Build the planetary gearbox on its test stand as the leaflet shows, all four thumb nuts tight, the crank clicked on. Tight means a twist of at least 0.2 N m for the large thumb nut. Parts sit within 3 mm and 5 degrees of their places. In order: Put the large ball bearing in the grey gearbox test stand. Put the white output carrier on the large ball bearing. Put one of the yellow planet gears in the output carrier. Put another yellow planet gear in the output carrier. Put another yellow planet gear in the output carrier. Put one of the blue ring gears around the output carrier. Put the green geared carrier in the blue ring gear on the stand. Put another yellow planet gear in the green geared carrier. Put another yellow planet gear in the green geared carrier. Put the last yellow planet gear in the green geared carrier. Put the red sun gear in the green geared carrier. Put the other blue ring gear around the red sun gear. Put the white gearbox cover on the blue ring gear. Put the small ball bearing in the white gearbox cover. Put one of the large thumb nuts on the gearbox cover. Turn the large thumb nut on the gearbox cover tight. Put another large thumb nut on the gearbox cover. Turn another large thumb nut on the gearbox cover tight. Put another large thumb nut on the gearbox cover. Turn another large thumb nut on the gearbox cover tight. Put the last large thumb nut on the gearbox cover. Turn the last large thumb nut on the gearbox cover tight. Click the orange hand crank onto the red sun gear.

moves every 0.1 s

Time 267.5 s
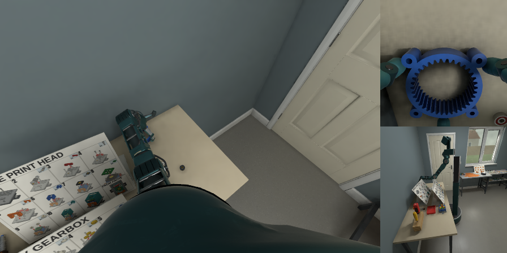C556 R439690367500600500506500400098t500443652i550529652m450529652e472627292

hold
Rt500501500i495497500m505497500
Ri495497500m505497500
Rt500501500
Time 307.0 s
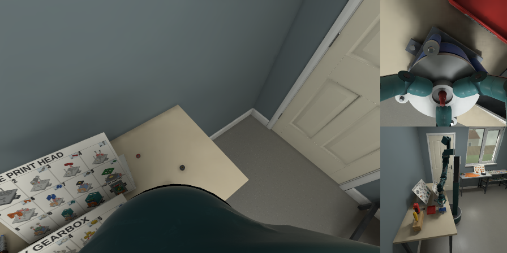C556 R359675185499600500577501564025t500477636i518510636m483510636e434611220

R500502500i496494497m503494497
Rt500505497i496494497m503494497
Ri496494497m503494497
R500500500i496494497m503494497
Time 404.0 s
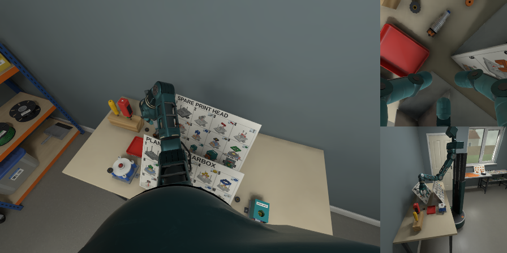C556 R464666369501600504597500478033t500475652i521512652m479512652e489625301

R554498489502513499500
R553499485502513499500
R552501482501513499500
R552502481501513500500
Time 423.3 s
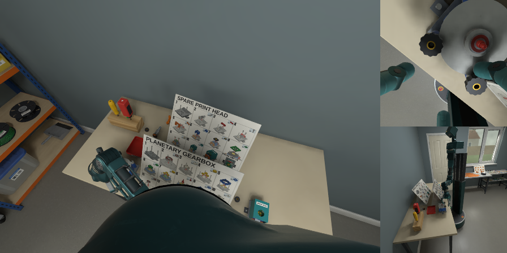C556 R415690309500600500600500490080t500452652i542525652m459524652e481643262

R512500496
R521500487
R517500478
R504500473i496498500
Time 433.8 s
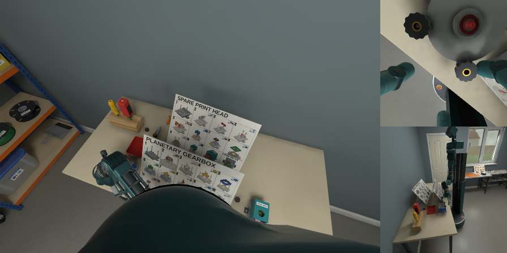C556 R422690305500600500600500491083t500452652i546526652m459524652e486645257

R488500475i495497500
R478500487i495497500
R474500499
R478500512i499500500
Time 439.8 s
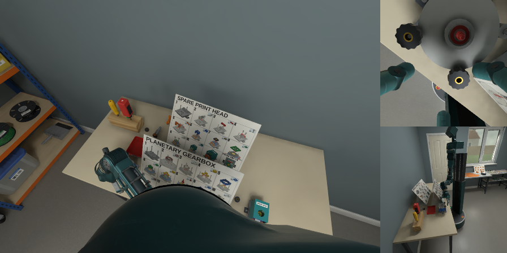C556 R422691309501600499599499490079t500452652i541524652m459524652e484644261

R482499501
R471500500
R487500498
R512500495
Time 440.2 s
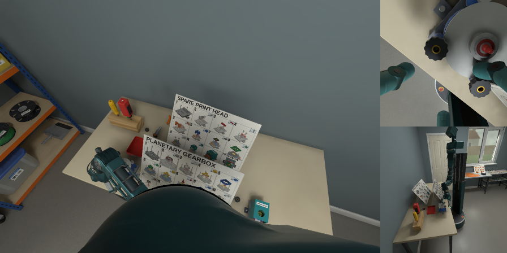C556 R416691309500600500600499490079t500452652i542524652m459524652e481643262

R521499487
R516499478
R503500473
R489501475i493496500
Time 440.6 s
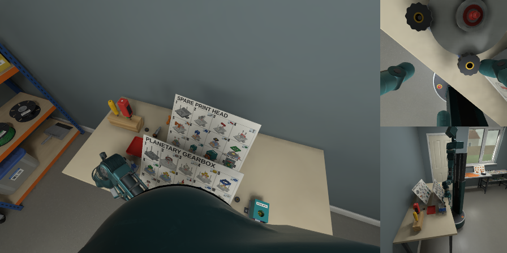C556 R421691304500600500600500491084t500452652i548528652m458524652e486645256

R476500485i491495500
R470500497i489494500
R474500513i495497500
R486501522i501500500
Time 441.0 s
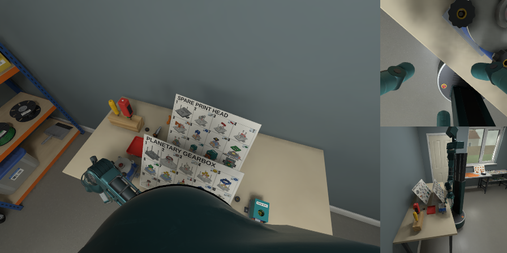C556 R412691301501600500600499490078t500452652i539523652m458524652e481644259

R501499525
R513499521
R522499512
R525500500
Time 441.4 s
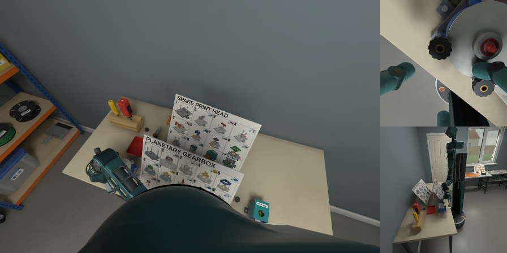C556 R415691309500600500600500490079t500452652i541524652m458524652e480643262

R521500488
R514501478
R501501473
R489500474i493496500
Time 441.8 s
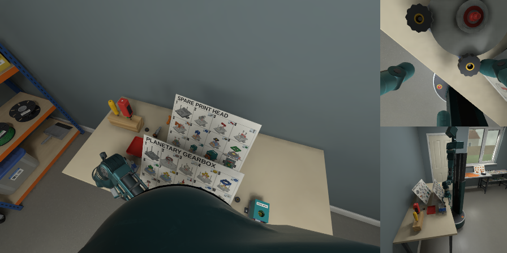C556 R421691302500600500600500490085t500452652i549528653m458524652e486645256

R477500484i490494500
R470500497i488493499
R472500513
R484501522i499500500
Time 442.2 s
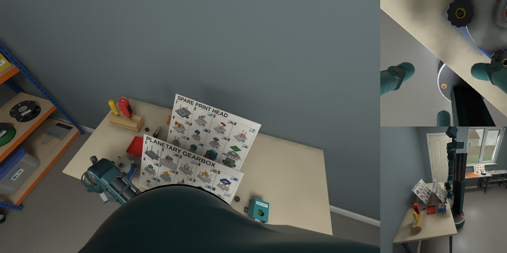C556 R413691300500600500600500490078t500452652i540523652m458524652e481644260

R500499525i502501500
R514499521i503502501
R523499511
R525500500
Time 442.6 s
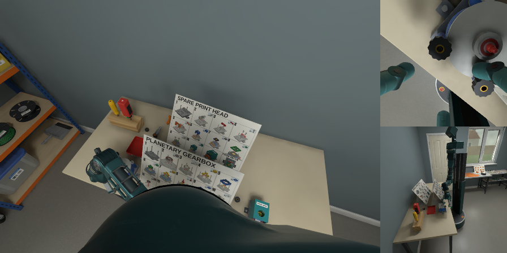C556 R414691309500600500600500490079t500452652i541524652m458524652e480643262

R520500488
R516501479
R511500479
R507500486i493496499
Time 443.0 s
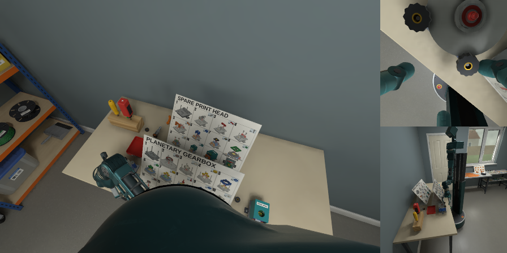C556 R423691303500600500600500491082t500452652i545526653m458524652e487645256

R505500502i494497499
R503501515i498499499
R496500521i501500500
R490500519
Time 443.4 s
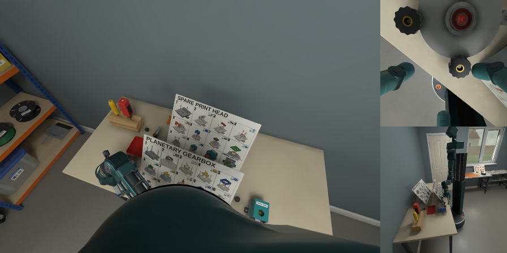C556 R424691306500600500600500490079t500452652i541523652m458524652e486645259

R492500511
hold
R500499499
hold
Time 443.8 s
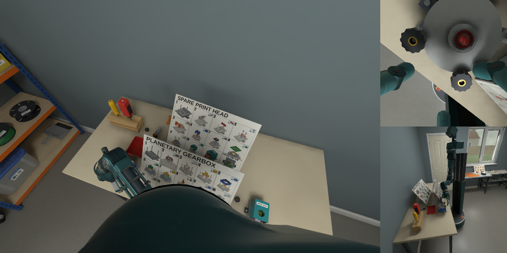C556 R421691310500600500600500490079t500452652i542524652m458524652e484644261

hold
hold
R499501501
hold
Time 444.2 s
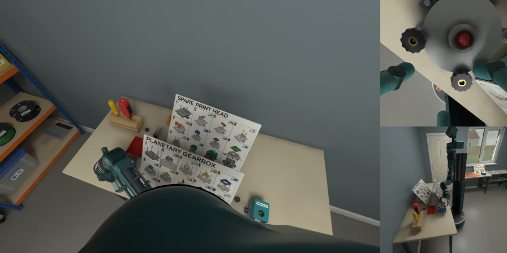C556 R421691310500600500600500490079t500452652i542524652m458524652e484644261

hold
R500500500
hold
hold
R503500504t500505500i495497500m505497500
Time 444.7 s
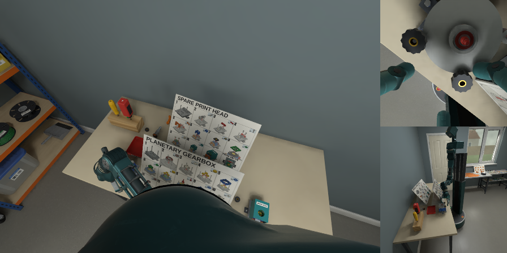C556 R421691310500600500600500490079t500452652i542524652m458524652e484644261

R506500507t500511500i490495500m510494500
R508499508t500512500i490494500m510494500
R508499508t500511500i490494500m510494500
R506499506t500511500i490494500m510494500
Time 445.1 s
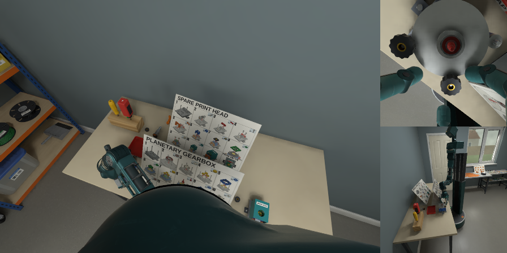C556 R424691313500600500600500490056t500464652i532518652m468518652e484644262

R503500504t500511500i490494500m510494500
R502500502t500502500i497498499m504498499
R501500501500497500500t500506498i491495497m509495497
R501500501500483500500t500502500i497499500m502499500
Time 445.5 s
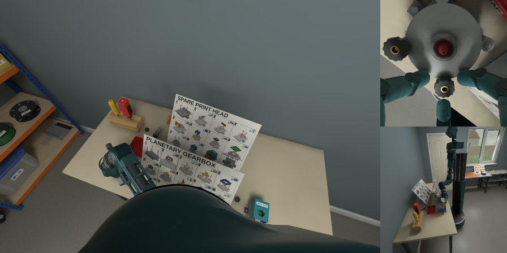C556 R425691314500600500600500491039t500472652i524514652m476514652e484644263

R500500501500468500500t500504499i496498499m504497499
R500500501500460500500t500499502i502501502m499501502
R500500500500459500500t500501500i499499500m502499500
R500500500500459500500t500506498i492496497m508495497
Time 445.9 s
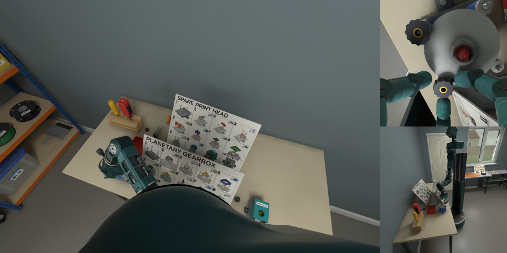C556 R425691314500600500590500543032t500475652i521512652m479512652e481641269

R499499500499461500500t500501500i500500501m499501500
R499499500499475500500t500499501
Ri505503502m495503502
R500500500500499500500i502501501
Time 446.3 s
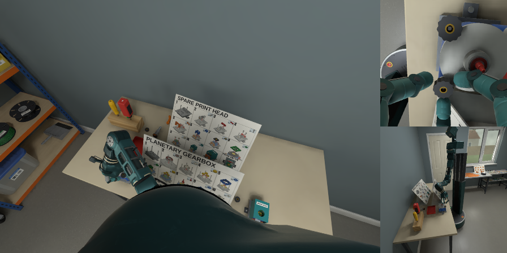C556 R425691314500600500569500573031t500476652i521512652m479512652e477638275

Rm499500500
hold
Rt500504500i496498500m504498500
Rt500505500i495497500
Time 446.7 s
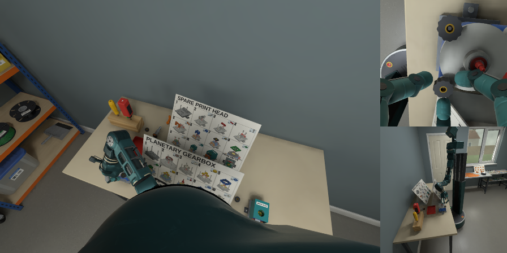C556 R425691314500600500569500573032t500476652i521512653m479512652e477638275

Rt500505500m504498500
Rt500505500i495497500m505497500
Rt500501500i495497500m501500500
Rt500502499i497498499m503498499
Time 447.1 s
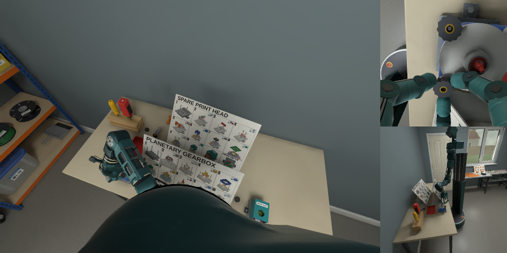C556 R425691315500600500569500572023t500481653i516509654m481511653e477638275

Rt500512494i484491491m516491491
Rt500520489i476486483m525485484
Rt500520490i476486483
Ri477487484
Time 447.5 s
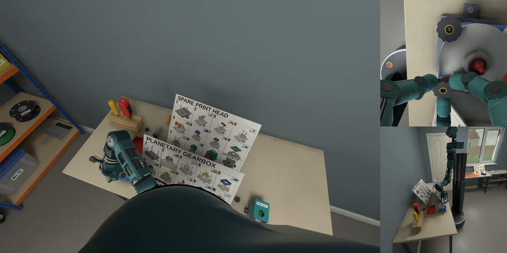C556 R425691314500600500569500572019t500483652i514508652m482510652e477638275

Rt500518491i478487485
Rm525485484
hold
hold
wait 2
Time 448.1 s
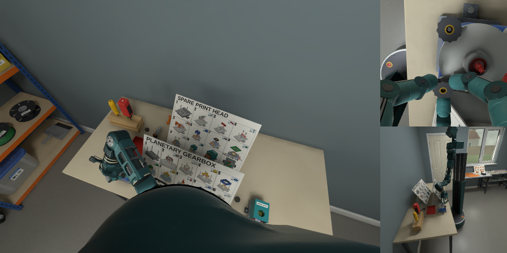C556 R425691314500600500569500572019t500483652i514508652m482510652e477638275

R501500500500512500500
R501500500500524500500
R501500499500530500500
R501500499500528500500t500520489i474486482m528483481
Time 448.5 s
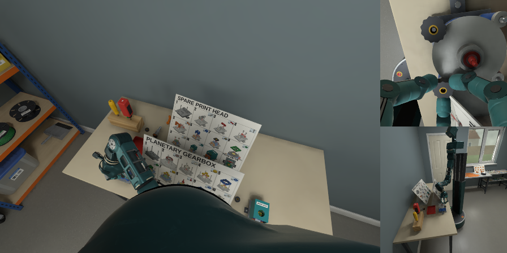C556 R425691315500600500586500551019t500483652i514508652m482510652e480640271

R501499499500518500500t500523487i471484479m530482478
R500499499500507500500t500525485i469483476m533480475
Ri469483476m533481475
Ri469483476
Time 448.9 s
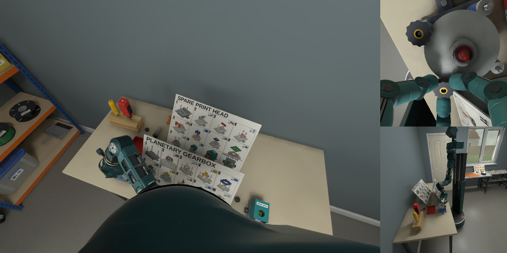C556 R425691314500600500593500536019t500484651i514508652m483510652e481641269

Rt500519490i474486482m527484482
Rt500517491i476487484m525485484
Rt500520489i473485481m528483480
Rt500523487i470484478m531481477
R501500499500504500500t500524486i468483475m533480475
R501500499500515500500t500521489i472485480m529482480
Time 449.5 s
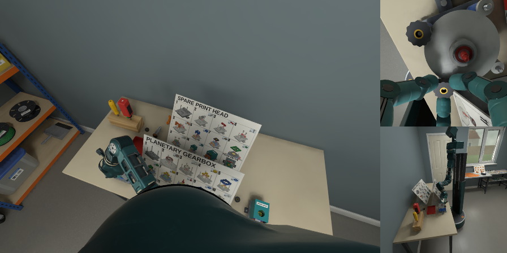C556 R425691314500600500594500535019t500484651i515508652m483510652e481641268

R501499499500525500500t500517491i476487484m525485483
R501499499500529500500t500520489i473486481m528483480
R500499499500526500500t500523487i469484477m531481477
R500499499501516500500t500524485i468483475m533481475
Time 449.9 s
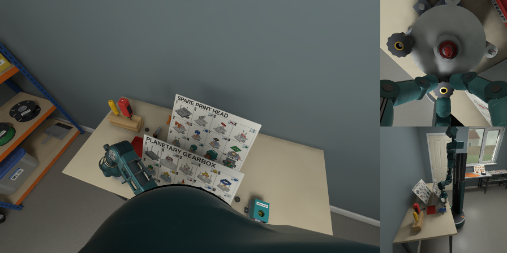C556 R425691314500600499600500499019t500484651i515508652m483510652e484643264

Rt500524486i468483475
Ri468483475
Ri468483475
R500499499500504500500i468483475
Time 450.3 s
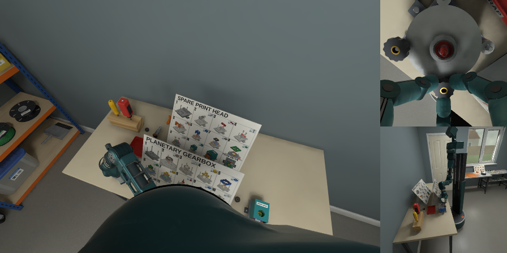C556 R425691314500600500600500494019t500484651i515508652m483510652e484644263

R500499499500515500500i468483475
R500499499500525500500i468483475
R500499499500529501500i468483475
R500499499500527501500i468483475
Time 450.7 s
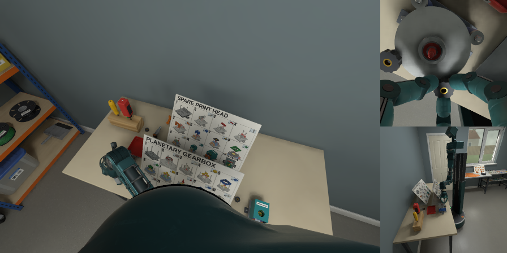C556 R425691315500600500594500465019t500484651i515508652m483510652e485644260

R500499499500516500500i467483475
R499499499i468483475
Ri468484475
Ri467484475
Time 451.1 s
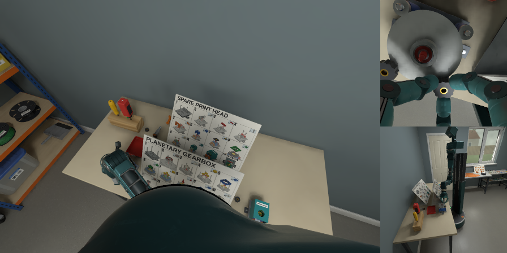C556 R425691314500600500588500452019t500484651i515508652m483510652e485645259

Rt500516492i477489486m523487486
Rt500504499i494497498m506497498
Rt500499500i501500500m499500500
Rt500499500
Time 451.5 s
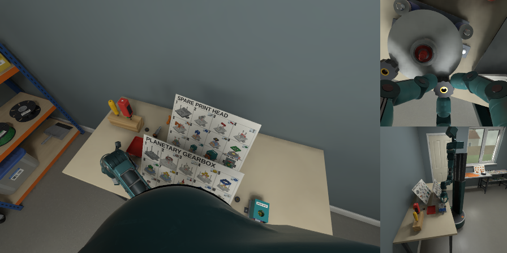C556 R425691315500600500588500452023t500482652i517510653m481511653e485645259

Rt500499499i501500499m499501499
Rt500498499i501501499m498501499
Rt500497499i502501499m497502500
hold
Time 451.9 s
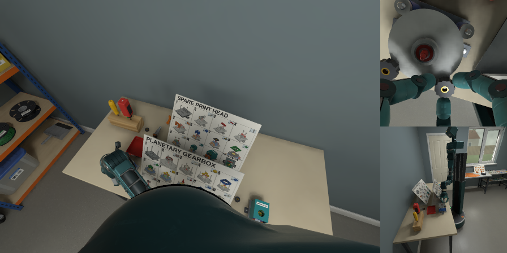C556 R425691314500600500588500452028t500479651i519511652m479512652e485645259

Rm499500500
hold
R500500500500495500500t500499501i502501500
R500500500500479500500t500498501
R501500500500464500500t500498501
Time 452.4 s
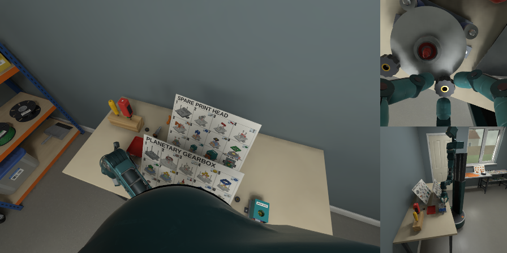C556 R425691314500600500591500458030t500478651i520512652m479512652e485644260

R501500501500457500500t500498501i501501501m500500501
R500500501500456500500
R499500501500456501500
R500500500499456501500
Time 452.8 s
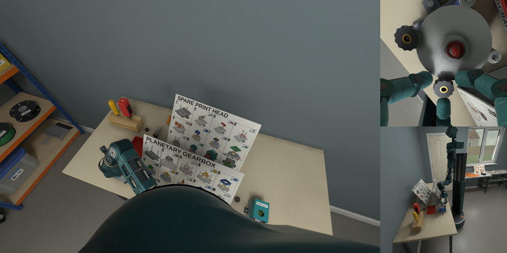C556 R425691314500600501597500526033t500476653i522512653m479512653e482642267

R500500500499457500500
R500499501500462500500
R500500500500477500500
R500500500
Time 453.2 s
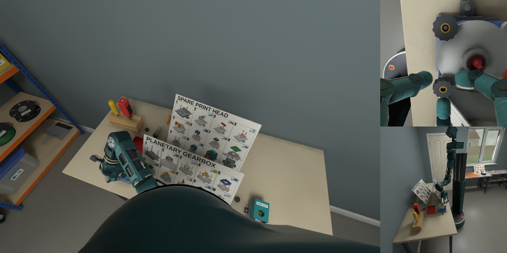C556 R425691314499600500572500570033t500475653i522512653m479512653e478639274

hold
hold
hold
Rt500505500i495497500m504497500
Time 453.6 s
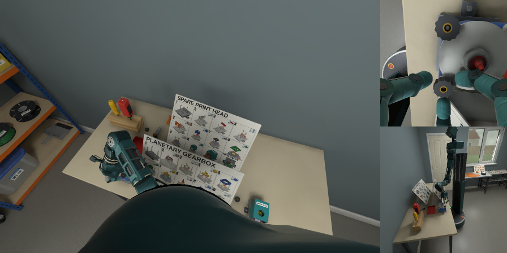C556 R425691314500600500571500570033t500476653i522512653m479512653e477639274

Rm505497500
Rt500505500i495497500m505497500
Rt500505500i495497500m505497500
Rt500501500i495497500m501500500
Rt500504498i495497497m506497497
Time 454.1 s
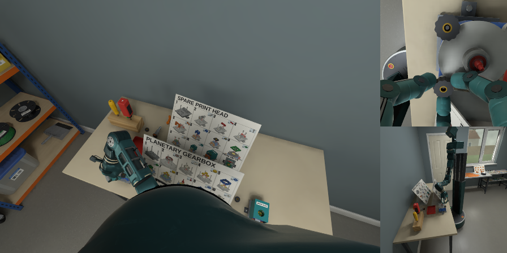C556 R425691314500600500571500570023t500480653i516509654m482510654e477639274

Rt500514493i483490489m519489489
Rt500521488i475486482m527484482
Rt500520489i476486484m526485483
Rt500520489i475486483m527485482
